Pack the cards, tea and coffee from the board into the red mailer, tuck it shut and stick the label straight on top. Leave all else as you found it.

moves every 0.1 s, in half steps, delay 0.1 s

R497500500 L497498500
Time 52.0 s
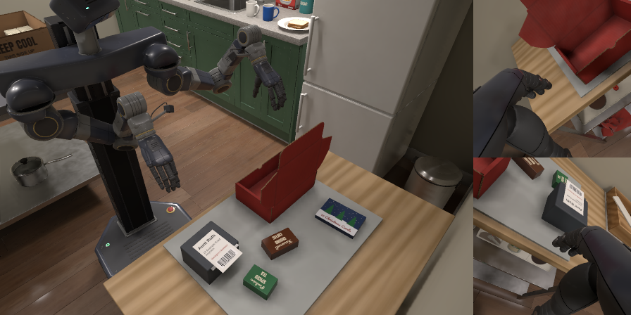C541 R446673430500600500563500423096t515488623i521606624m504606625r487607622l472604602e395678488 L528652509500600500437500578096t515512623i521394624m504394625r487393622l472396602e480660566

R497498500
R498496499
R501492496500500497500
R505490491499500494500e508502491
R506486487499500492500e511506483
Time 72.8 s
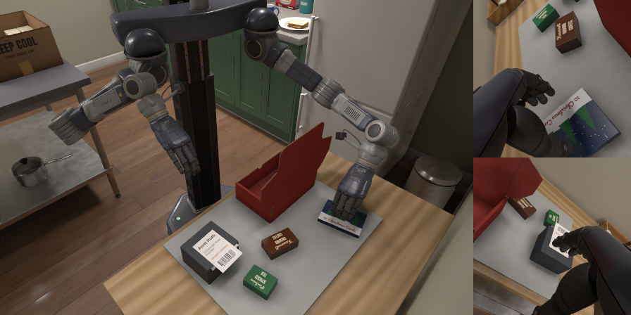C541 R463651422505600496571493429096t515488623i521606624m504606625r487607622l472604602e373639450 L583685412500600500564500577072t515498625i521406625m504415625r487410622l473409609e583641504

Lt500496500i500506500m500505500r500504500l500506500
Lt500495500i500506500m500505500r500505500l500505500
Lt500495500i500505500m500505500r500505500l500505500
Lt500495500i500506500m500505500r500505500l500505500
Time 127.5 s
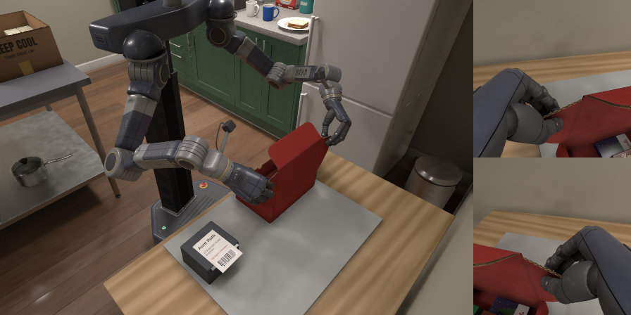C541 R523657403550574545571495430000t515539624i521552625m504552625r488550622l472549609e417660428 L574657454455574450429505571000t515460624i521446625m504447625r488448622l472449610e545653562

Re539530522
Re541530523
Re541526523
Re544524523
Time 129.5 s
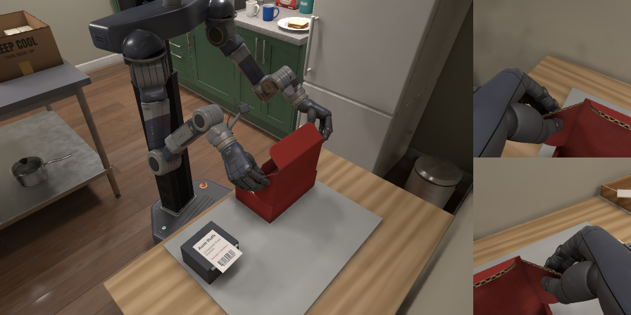C541 R521657409570571499497501400000t515538624i521552625m503552625r487550622l472549609e439680458 L568657456502571430400499496000t515461625i521447625m503447625r487448622l472450610e530666554

R496508533525532479500 L467510506481466526500m501504498r500504498
R498508534525534479500 L469510503480466525500
R503506531524536480500 L471508497478464524500
R510506526522536482500 L475506493480462522500
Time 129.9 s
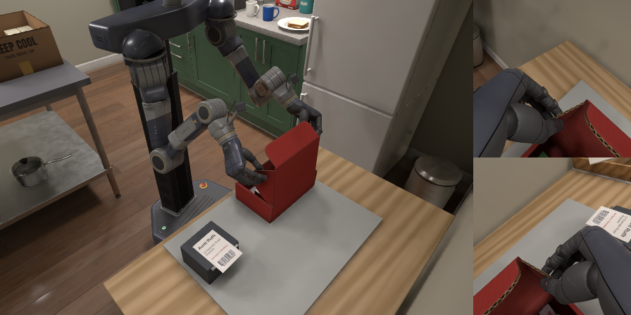C541 R520658415579561491473521406000t515537625i521552625m503552625r488550622l472549609e440681463 L562658457509561422406479472000t515462625i520447625m504447625r487448622l472450610e524669551

R513506526518534481500i500494498r501495497 L475506490482464516500e487498474
R510508526511532480500 L475508490481468510500
R500518528496522476500 L473518501476478498500
R488528534481510472500i499495498r501494497 L467528515473490483500i500505498
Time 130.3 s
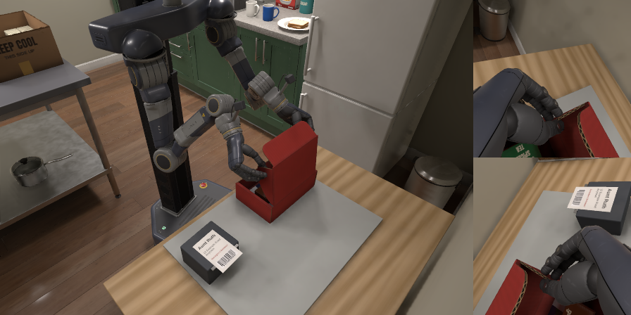C541 R521659418582551473453533418003t514535625i521552625m503554626r487552623l472549609e439683468 L559658456527551419419467452003t515464625i520447625m504445626r486446623l472450610e519671548

R479532535477498471500 L467534525471502476500
R478536531476486473500 L473536524472514474500
R480538525475478477500 L478538524479522475500
R479540519474472484500e429454628 L481540523485528475500
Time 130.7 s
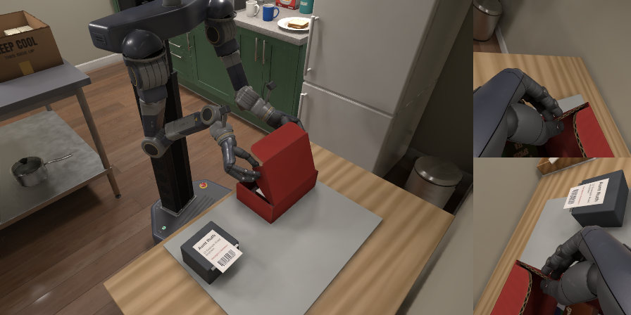C541 R516664424590528468460525412003t514535625i521553625m503555626r487553623l472549609e418681499 L553664462533529410412476459003t514463625i521447625m504445626r486446623l472450610e503682566

R482538516475472490500e453458593 L485538519489528476500
R486532511478476495500e467470550 L487532513495524478500
R492522509487484497500t504517494m501492496r501494497 L491522505499518486500i500504499m500508497r502508496
R499514507 L493512499498510496500
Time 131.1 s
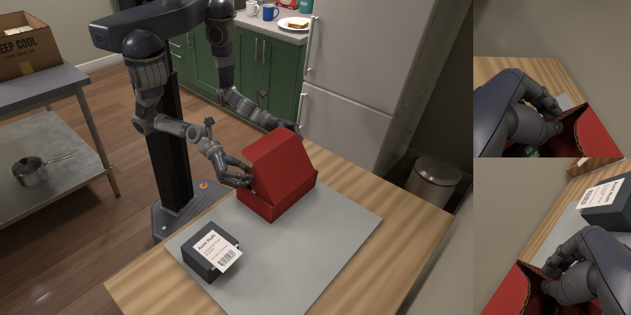C541 R511670426596518479477508403004t513536625i521553625m503556627r487553623l472549609e410674513 L551670466523518404403492475003t513463625i521446625m504444626r486446623l472450610e485684576

R502510504502496501500 L494508498
Lt503481494i499506498r501505497
Lt503482494
Rt503515496i500496499m501493498r500496498 Lt501491497i500503499m500504498r500502499
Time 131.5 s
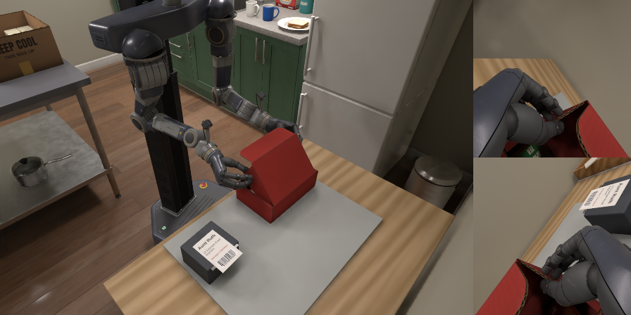C541 R511670426596517479478507403004t514535625i521553625m504555627r487552622l472549609e410673513 L551670466522517404403493477004t514464625i521446626m504444626r487447622l472450610e484684577

Rt503513497m501494498r500497498 L494506498t500501500i501500500m500499500r500500501
Rt503512497i500497499 Lt500502500i500498500m500498500r500498501l500498500
R503506505503496500500t503512497r501498499 Lt500503500i500497500m500497500r500497500l500496500
Rt502511497i499497499 L497504497t500503500i500496500m500496500r500495500l500495500
Rr500499499 Lt500507499i500492499m500492499r500493499l500488500
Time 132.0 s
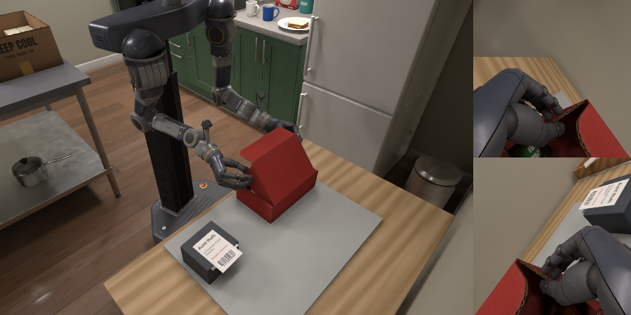C541 R511670426596517480478507403005t515534625i522554626m504555627r487552622l472549609e410673513 L550671466521517404403492478010t514467625i522442626m504441626r487444623l472448610e484684577

Rt502510497i499497499 Lt501513499i500484499m500486499r501483499l500479500
Lt501516499i500477498m500482499r501481499l499481500
Rm500495498 Lt501511500i499486500m500488500l500485500
Rr501500500 Li499496501m500495500r500494500l501491499
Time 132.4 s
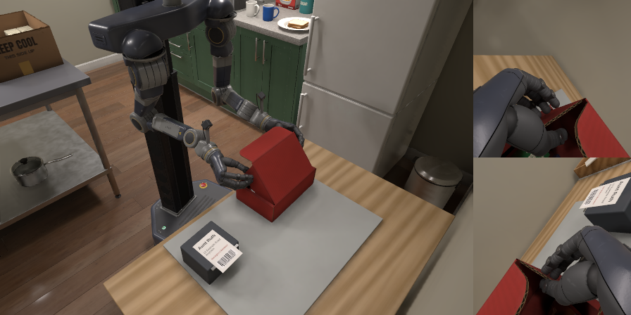C541 R512670427597517480479507403004t515535625i521554626m504555627r487552621l472549609e410673513 L550671466520517404403492478042t515481625i522423625m504424625r488425622l472427610e484684577

Li499502501
Li500502500
Rt502508498
hold
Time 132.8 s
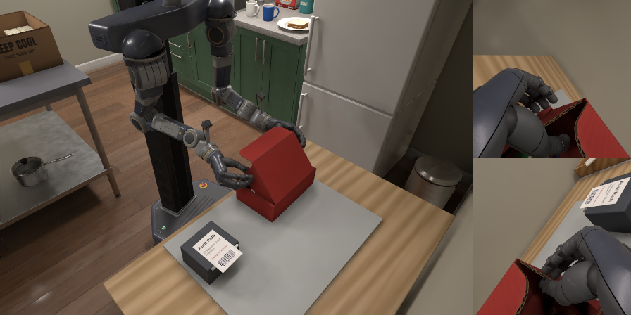C541 R512670427597517480479507403004t515535625i521554626m504555627r488553621l472549609e410673513 L550671466520517404403492478046t515484625i521423625m504422626r488422622l473420609e484684577

L493496512
L484492529
L478482539509508502500
L476468539520516504500
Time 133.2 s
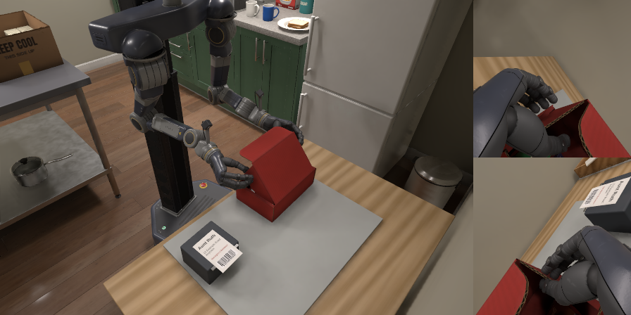C541 R512670427597517480479507403004t515535625i521554626m504555627r488553621l472549609e410673513 L547669471517520404402492481046t515484625i521423625m504422626r488422622l473420609e476683579

R502506501 L474452535529526503500
L470442527539536503500
Rm500494497r499501500 L469438516544544500500
L472440503545550495500
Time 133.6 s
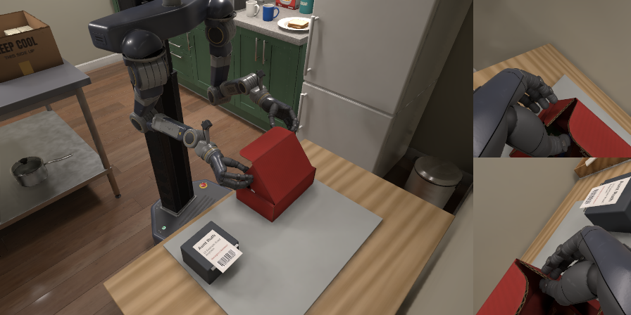C541 R512670427597517480479507403004t515535625i521554626m504555627r488553621l472549609e410674513 L540658477493546411400492503046t515484625i521423625m504422626r488422622l473420609e486684575

L480444489546550491500
L489446473545548485500
L493452458542548483500
L492462450539546480500
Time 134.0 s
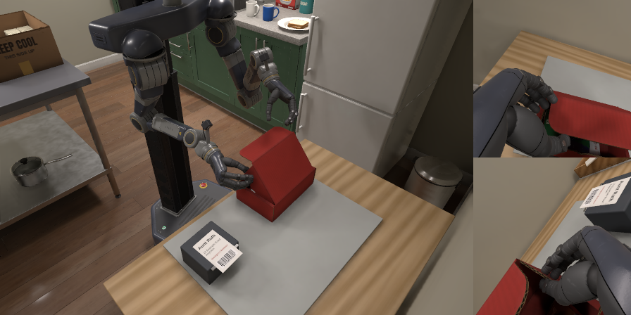C541 R512670427597517480479507403004t515535625i521554626m504555627r487554621l472549609e410674513 L536648473471574439408495538046t515484625i521423625m504422626r488422622l473420609e522673560

L488474442540544476500
L482488434541540474500
L478502425543536473500
L476514421542534470500
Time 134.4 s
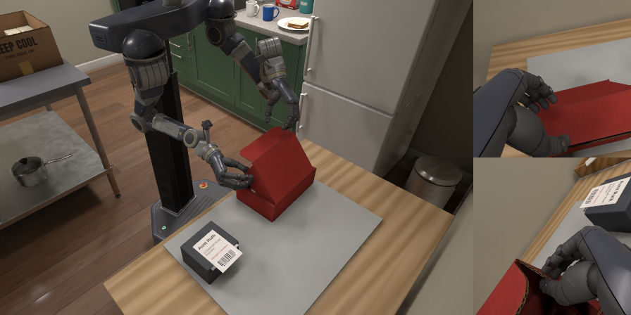C541 R512670427597517480479507403004t515535625i521554626m504555627r487554621l472549609e410673513 L533646459473593476423494563046t515484625i521423625m504422626r488422622l473420609e537653542

L476520429537530471500
L480526442527524476500
Rt500508498r501500500 L486532463518516484500
L493536484508506491500
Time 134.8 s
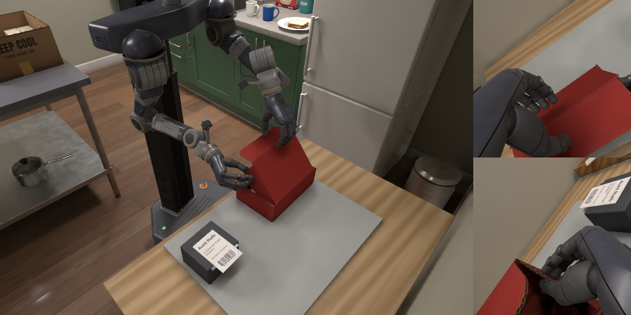C541 R512670427597517481479508403004t515535625i521554626m504555627r487554621l472549609e410673513 L530652447488599503435490575046t515484625i521423625m504422626r488422622l473420609e536642529

L498530496501502496500
L499520502
L500512503e504504508
Lt500499499
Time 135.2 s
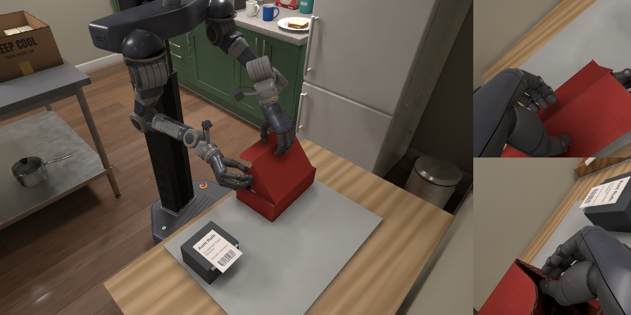C541 R512671427597517481479508403004t515535625i521554626m504555627r488554621l472549609e410673513 L529657447490599504435490576047t515484625i521423625m504422626r488422622l473420609e536644530

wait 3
L500500500t499499500
hold
L500500500
hold
hold
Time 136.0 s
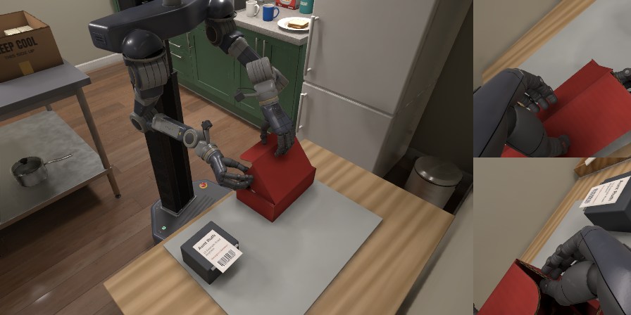C541 R512671427597517481479508403005t515535625i521554626m504555627r488554621l472549609e410673513 L530657447490599504435490576047t515485624i521423625m504422626r488422622l473420609e536644530

Rt501506499i500498500m500495498 Lt500498500
Rt500502500i500499500m500498500 Lt500497500
R499504502t500499500i500501500m500501500r500501500l500501500
Rt500498500i500502500m500503500r500503500l500503500
Rt500497499i500504499m500504499r500504500l500504500
Rt500496500i500504500m500505500r500505500l499505500
Rt500490499i500513499m500512499r500512500l500518500 Lt500497500
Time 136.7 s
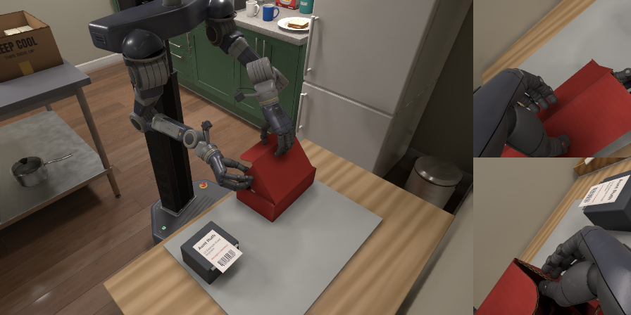C541 R512671427597517481479508402010t515532625i521556625m504558626r488557621l472552609e409673513 L530657447490599504435490576047t515484624i521423625m504422626r488422622l473420609e536644530

Rt500484499i500519500m500516499r500517500l500524501 L499500502
Rt500487500i500517500m500514499r500513500l500521501
Rt500493500m500510500r500510500l500512500 Lt500497500
Rl501505499
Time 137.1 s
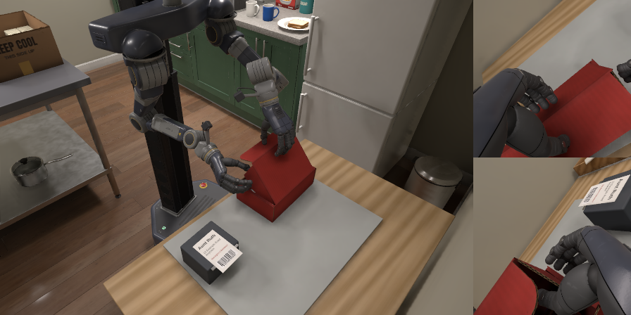C541 R512671427597517481479508402043t515517625i521575626m504574625r488573621l471576610e409673513 L530657447490599504435490576047t515484624i521423625m504422626r488422622l473420609e536644530

Rm500502500
Lt500496500
Rr500501500
R497498503
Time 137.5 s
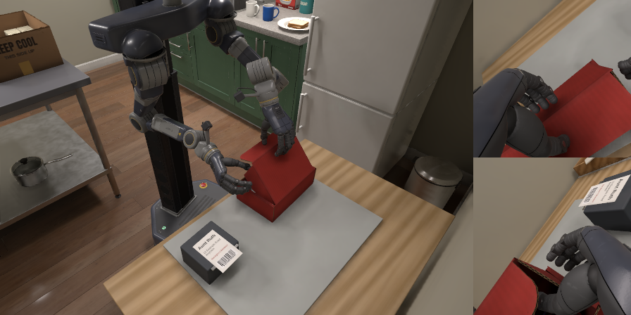C541 R512671427597517481480508402046t515516625i521577626m504578626r488577621l472579609e409673512 L530657447490599504435490576046t515484625i521423625m504422626r488422622l473420609e536644530

R484494510
R469492513500502503500 Lt500497500
R465492502502508510500
R466494485506514521500
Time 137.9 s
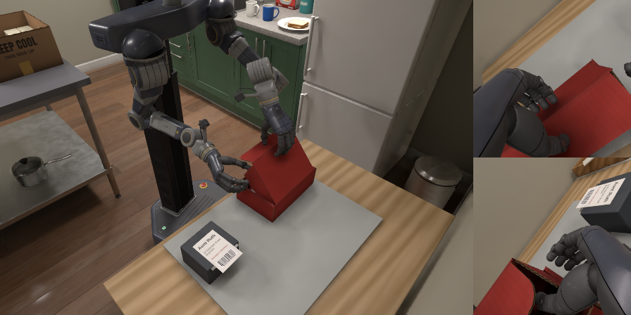C541 R507670428596519480478508403046t515516625i521577626m504578626r488578621l472579609e406670516 L530657447490599504435490576046t515483625i521423625m504422626r488422622l473420609e536644530

R472496462512522530500 Lt500498500
R480496445515528538500
R488496442516524541500 Lt500499500
R497496446514512540500
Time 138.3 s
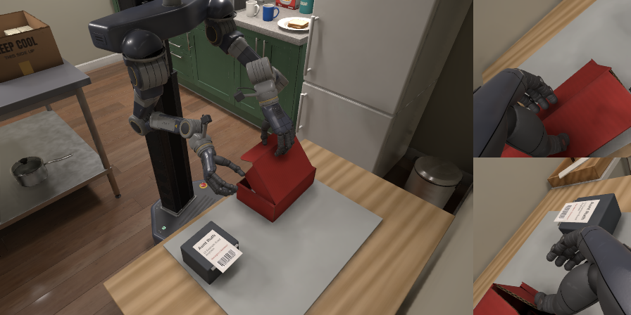C541 R501670418584544467459509409046t515516625i521577626m504578626r488578621l472579609e416679502 L530657447490599504435490576045t515482625i521423625m504422626r488422622l473420609e536644530

R511494452508494538500 Lt500499499
R521490455502480535500 L499500502t500499499
R532488461495466532500
R541486466489454530500
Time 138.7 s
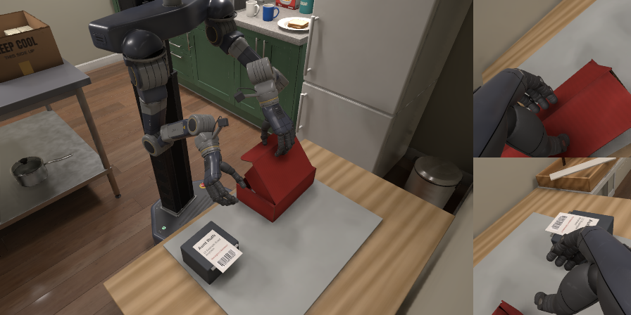C541 R504670407570567475465502406046t515516625i521577626m504578626r488578621l472580609e430684483 L530657446490599504435490575046t515483624i521423625m504422626r488422622l473420609e536644530

R546484468484450526500 Lt500499500
R548484469483448525500
R548486469480450522500
R548486469476450520500 Lt500500501
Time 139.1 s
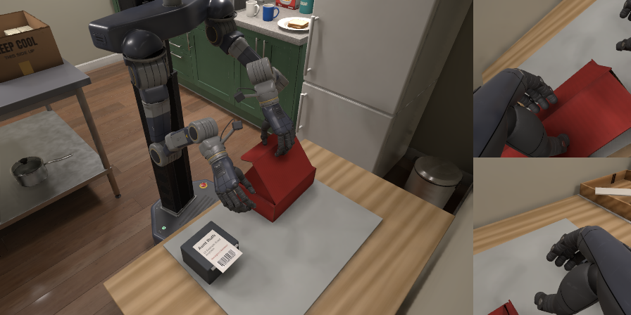C541 R515667400562578492504487401046t515516625i521577626m504578626r488578621l472579609e438683469 L530657446490599504435490576046t515483624i521423625m504422626r488422622l473420609e536644530

R547486471476452517500
R547486471474452513500
R547488477473452511500
R545492480472454509500 Lt501500500
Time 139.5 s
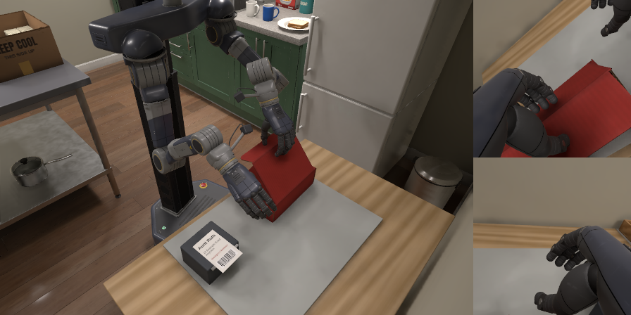C541 R525665394553585499542472414046t515516625i521577626m504578626r488578621l472580609e443679456 L530657446490599504435490576046t515483625i521423625m504422626r488422622l473420609e536644530

R544496487473454504500e501482454
R542502496475454503500 Lt501500499
R537508505476452501500
R536514513478452498500
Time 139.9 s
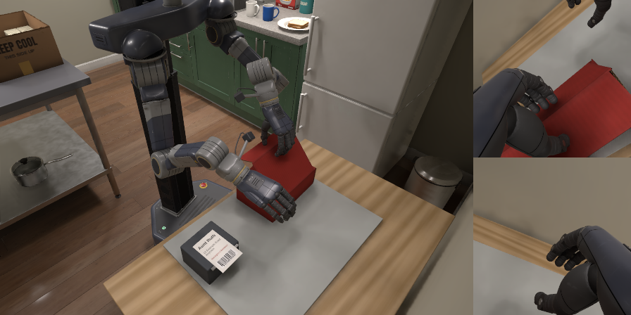C541 R535665391550587501570460441046t515516625i521577626m504578626r488578621l472580609e443675447 L530657446490599504435490576046t515484624i521423625m504422626r488422622l473420609e536644530

R532518524481452498500
R530524532481450498500
R527530540483450496500
R527534545485450496500
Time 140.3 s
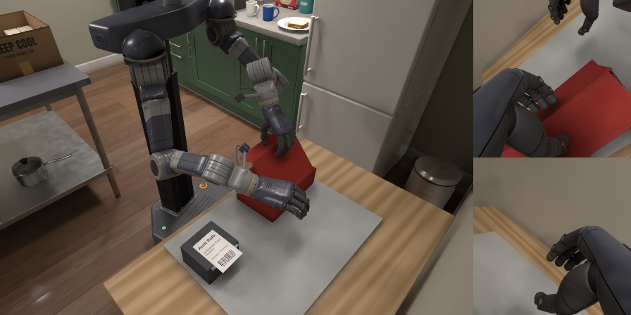C541 R543670397550587507585453478046t515516625i521577626m504578626r488578621l472580609e444672443 L530657446490599504435490576046t515484624i521423625m504422626r488422622l473420609e536644530

R527538553487448494500 Lt501500501
R526540554488448493500
R526542554488448493500
R526542554488448493500
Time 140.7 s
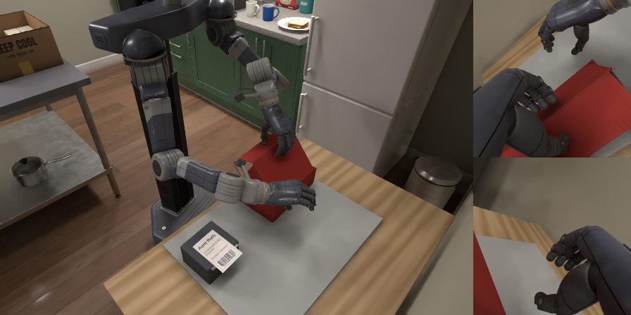C541 R548679408548586518584449517046t515516625i521577626m504578626r488578621l472580609e449669440 L530657446490599504435490576047t515484625i521423625m504422626r488422622l473420609e536644530

R526540554489450491500
R522536552492452491500 Lt500499500
R512528546493462492500
R500518538495474493500
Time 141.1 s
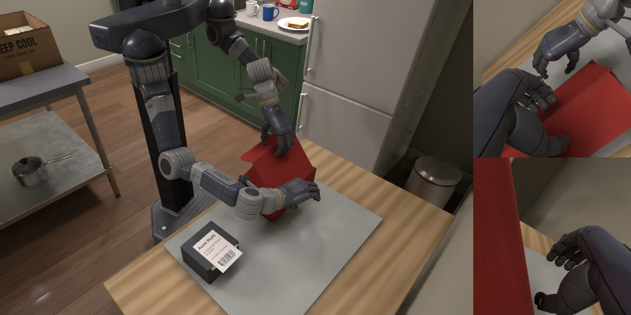C541 R554688420545584530568446550046t515516625i521577626m504578626r488578621l472580609e457664437 L530657446490599504435490576047t515484625i521423625m504422626r488422622l473420609e536644530

R490508528
R488500518
R491498508500500500500
hold
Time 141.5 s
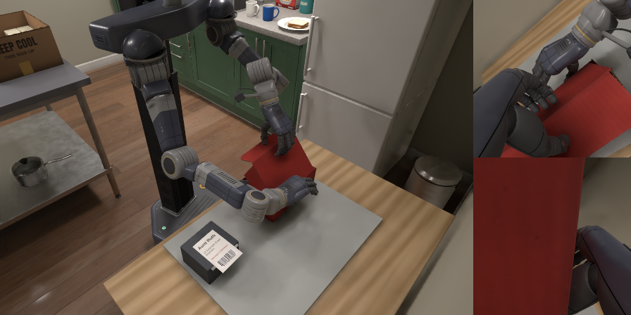C541 R552689425544584532562445556046t514516625i521577626m504578626r488578621l472580609e456666438 L530657446490599504435490576046t515484625i521423625m504422626r488422622l473420609e536644530

Lt501499499
Rt501500500
hold
L496502505494498495500
Rt501500500 L494506508488496490500
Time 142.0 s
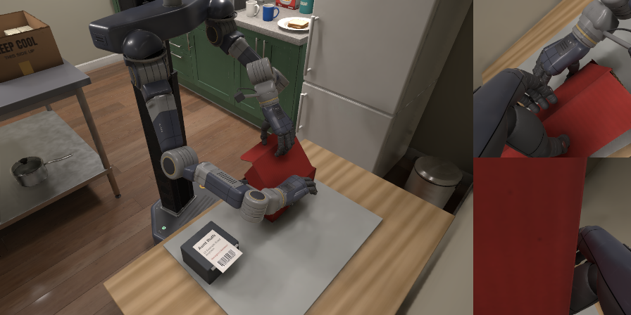C541 R552690425544584533562445556046t514516625i521577626m504578626r488578621l472580609e456666438 L530657446490599504435491575047t515484624i521423625m504422626r488422622l473420609e536645530

R499498504500500500500 L493512512478496480500
L489518517470494470500t501499501
L488524518462494467500
L487526516461494466500t500499501e488558562
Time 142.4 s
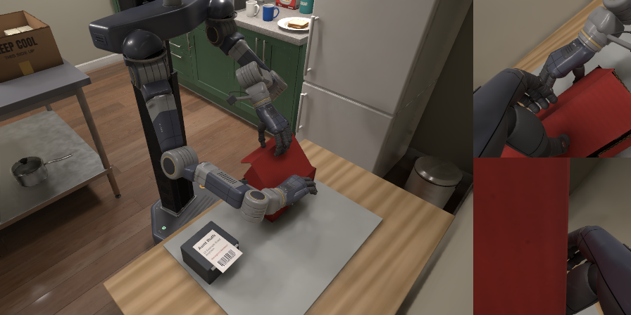C541 R552690425544584533562445556046t515516625i521577626m504578626r488578621l472580609e456665438 L528660448508599485433516572047t515484624i521423625m504422626r488422622l473420609e534655539

Rt501500500 L489526514462496464500e485554563
L491530511461498463500e477554566
L494534508461500463500
L495536506462500464500
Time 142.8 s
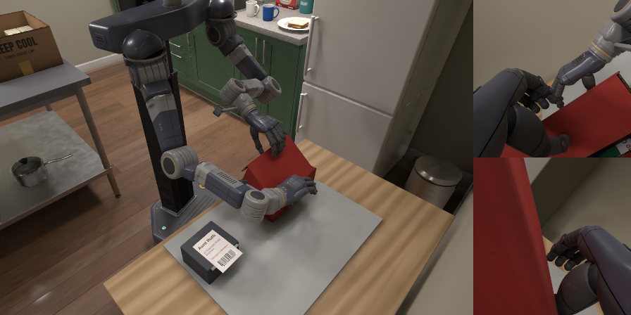C541 R552689425544584533562445556046t515516624i521577626m504578626r488578621l472580609e456665438 L527666449534584458441553560047t515484625i521423625m504422626r488422622l473420609e530666553

R499500502 L495540506468500469500t500498500
Rt502501500 L495542506478502477500
L492538507487502487500
L491532508498500499500t499499499
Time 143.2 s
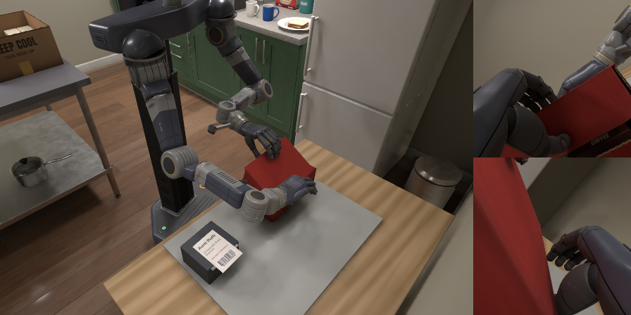C541 R552690425544584533562445556046t515517624i521577626m504578626r488578621l472580609e456665438 L526673450548566443454575548046t515483625i521422625m504422626r488422622l473420609e524673563

L492520509516498515500e501500493
R497498503500500500500 L497510507530498530500e510490475
L496508505536500535500t500497500i500501500l500503500e513484464
Rt501499500 L495510506538500536500t501494500i500503500m500502500r500501500l500505500e516480459
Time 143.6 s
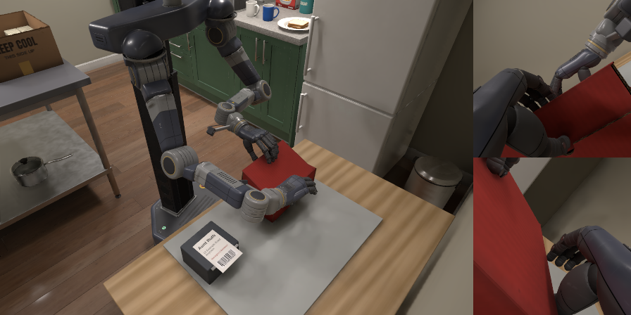C541 R552689425544584533562445556045t515517624i521577626m504578626r488578621l472580609e457665438 L524677452538580453444560557048t515484624i521421625m504421625r487422622l473420609e525671559

L492516507533500532500t500500501i500501500l500499500e513482464
L493522505525502526500t500502500i500501500e509486474
L493524505519502518500m501503499
L495522503511500512500m501504499
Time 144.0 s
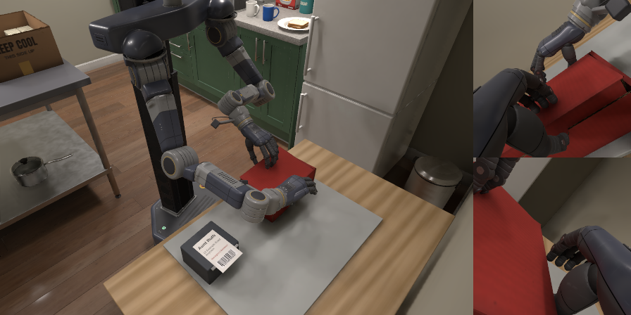C541 R552690425543584533562445556046t516516624i521577626m504578626r488578621l472580609e456665438 L523682453519594473434532568047t515483624i521423625m503420626r488423622l473420609e527668553

L497518503507500508500
L497512503505500504500m500504500
Rt500500499 Lm500504500
Lm500505500
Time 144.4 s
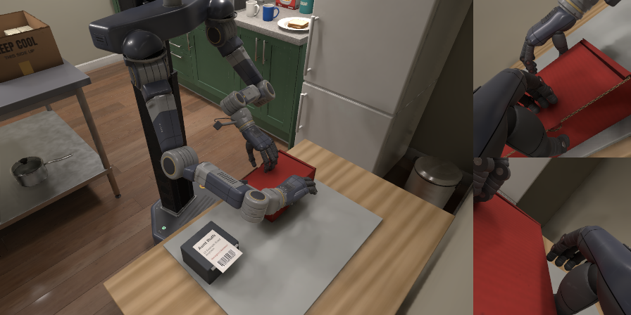C541 R552690425544584533562445556046t516516624i521577626m504578626r488578621l472580609e456665438 L522684454515596478433527569047t515484624i521423625m504421625r488423622l473420609e527668552

hold
Rt500499500 Lm500506500
R500496500t500503501i500495500m500495500r500496500l500495500 Lt500496500i500504500r500505500l500505500
R499486494t500504501i500494500r500495500l500494500 L499496504t500495500i500505500m500505500l500506500
R501470486m500495500 L501482506i500505500r500506500l500506500
R496446473t500501500m500499500r500497500 L508464512498504499500t500496500i500505500m500505500r500506500l500506500
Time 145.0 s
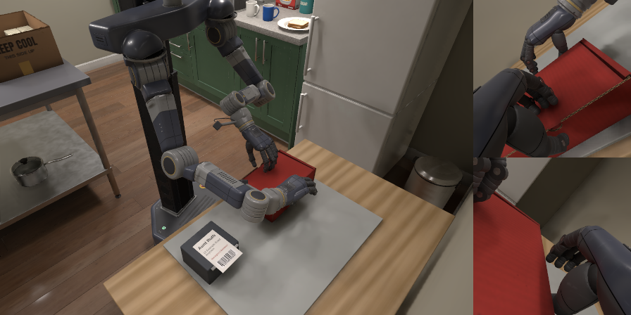C541 R552688424544584533562445556038t516519624i521572626m504573626r488574621l472575609e457664436 L522684454515597478433526569040t515480624i521427625m504425625r488427622l473425609e527668552

R485428465t500506499i500496499m500498499 L518452525495510496500t500497500i500505500m500505500r500506500l500505500
R473422457499500507500t499502500i500500499m500499500e497462459 L535458549491520492500t500497500i500505500m500505500r500506500l500505500e516508572
R464428450500500516500t500504500i500498500m500498500e498448452 L550468572488526490500t500497500i500505500m500505500r500506500l500505500e504518616
R463444441503500531500t500499500i500502500m500500501e513428446 L558480584486522491500t500496500i500505500m500505500r500506500l500505500e467534630
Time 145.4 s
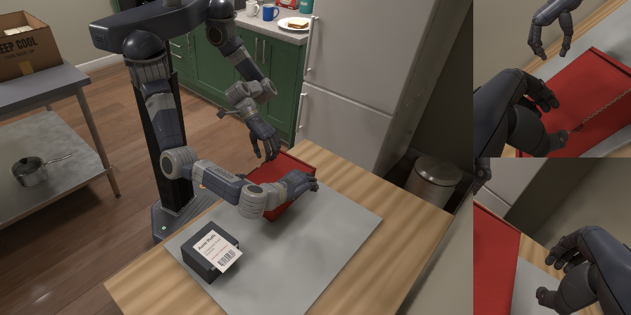C541 R548673414540585533564448556032t515523624i521570625m504571625r488572621l472574609e457656428 L528675461516595472442532575030t515477624i521433625m504430625r488434622l472431609e529670567

R465462433506502543500t500499500 L561490583485516493500t500496500i500505500m500505500r500506500l500505500e418548617
R464476430508506548500m500501500 L559492579485514496500t500496500i500505500m500505500r500506500l500505500e390548588
R464482430506512546500 L558492578487514497500t500496500i500505500m500505500r500506500l500505500e387538560
R457492429502522542500 L550494572485518493500t500496500i500505500m500505500r500506500l500504500e402524539
